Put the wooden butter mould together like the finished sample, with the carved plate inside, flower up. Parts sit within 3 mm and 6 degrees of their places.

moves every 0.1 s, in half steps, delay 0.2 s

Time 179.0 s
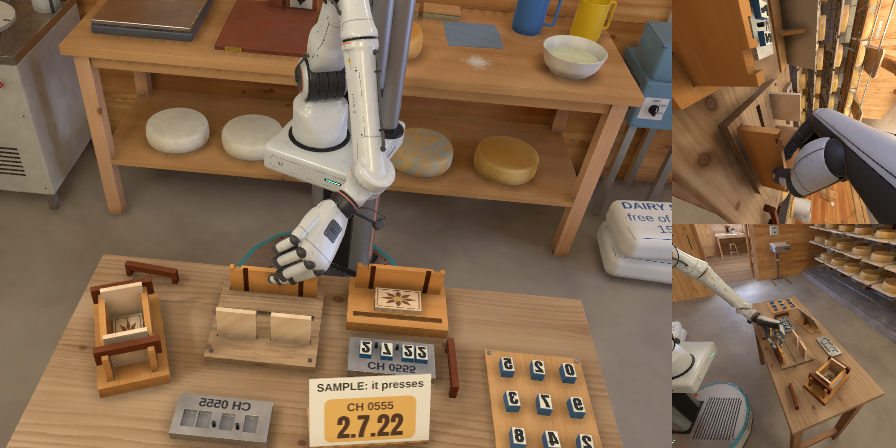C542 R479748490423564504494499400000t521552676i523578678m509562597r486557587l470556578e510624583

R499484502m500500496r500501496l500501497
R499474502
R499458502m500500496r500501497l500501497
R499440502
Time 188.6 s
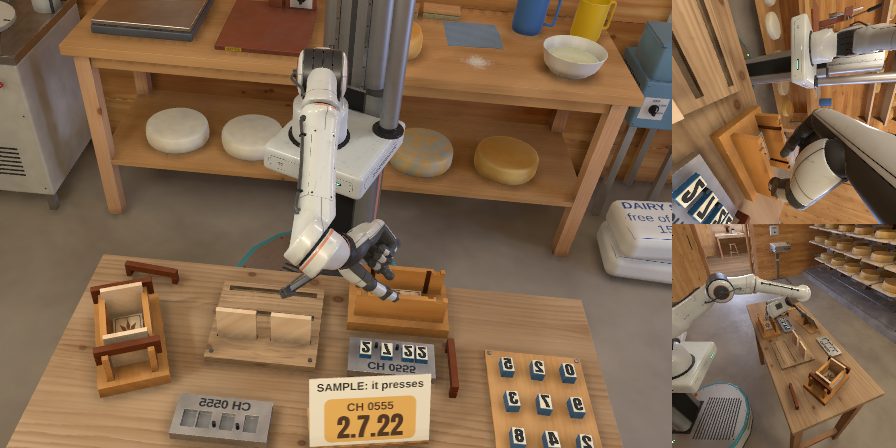C542 R535737476566575496489514598025t521535676i521599678m509563601r486558590l470555581e500655547

R432494516477456534500r500499502
R432496516481454533500m500500502r500499502l500501502
R434496517484452532500m500499502r500499501
R434496517486452533500
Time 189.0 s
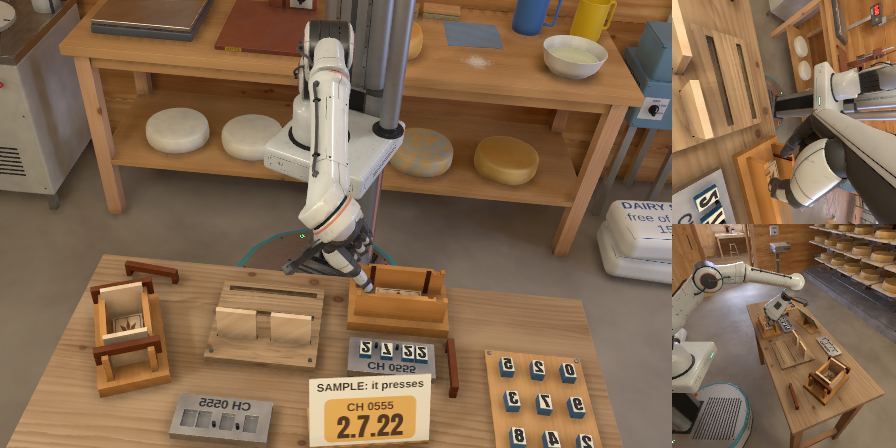C542 R519736479549587498456527586025t521534676i521599678m509563603r486558593l470555583e503644555

R434494517490450533500
R433496514493450532500
R433498514497448532500
R432498516500448530500
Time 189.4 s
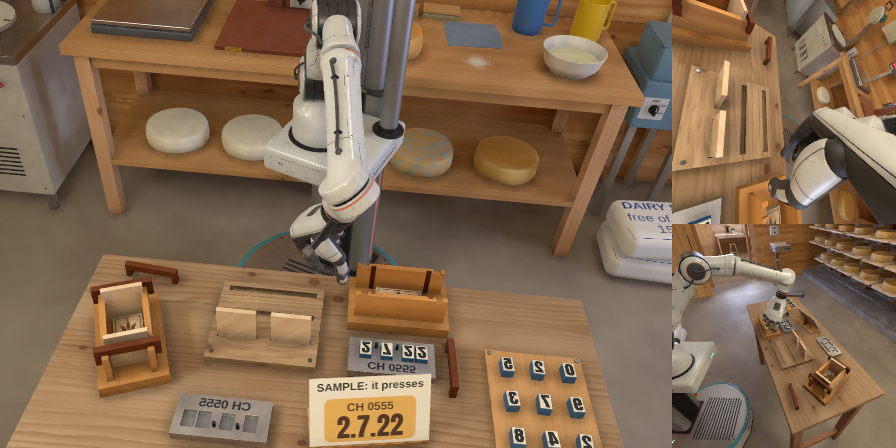C542 R504736482528596503423521561025t521534676i521599678m509562605r486557594l470555585e505636563

R433496514502448529500
R435498515505448528500
R434500517508448527500
R432500516510448528500
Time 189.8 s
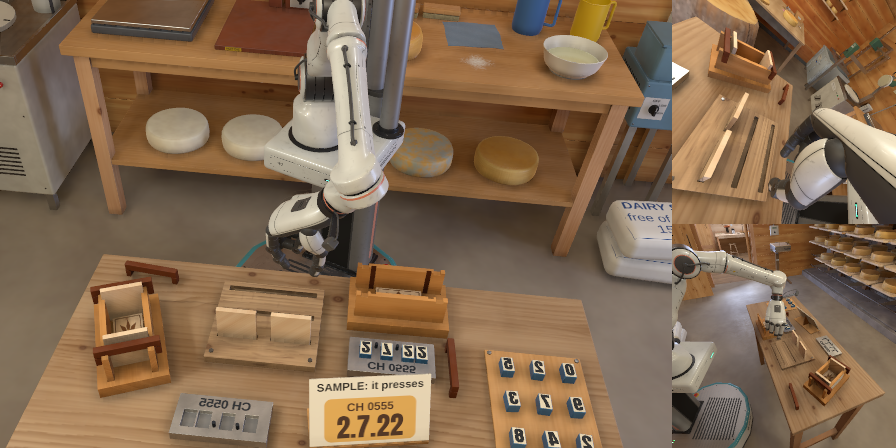C542 R486736485503599510402501522025t521534676i521599678m509562605r486557594l470555585e506631570

R430498515512448527500
R429500517515448526500
R428500519518448523500
R429502517518450523500
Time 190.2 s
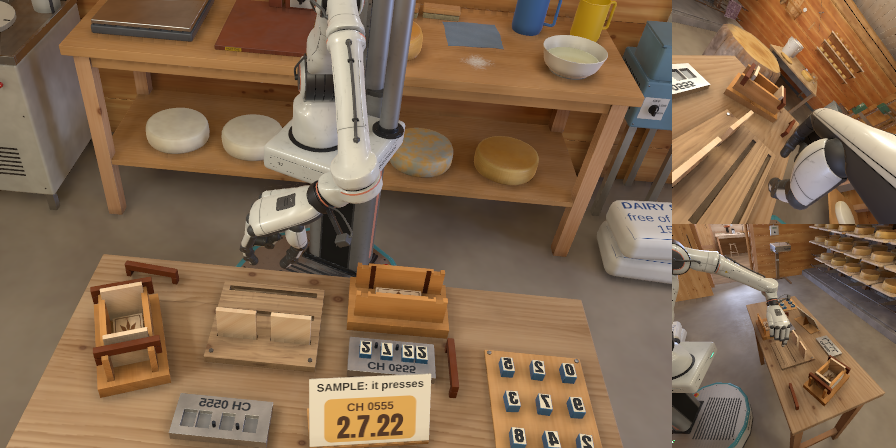C542 R470736489479596516403482482025t521534676i521599678m509562605r486557594l470555585e505626577

R424502519521448522500
R421502520522450520500
R417502521524450521500
R414502522526450520500
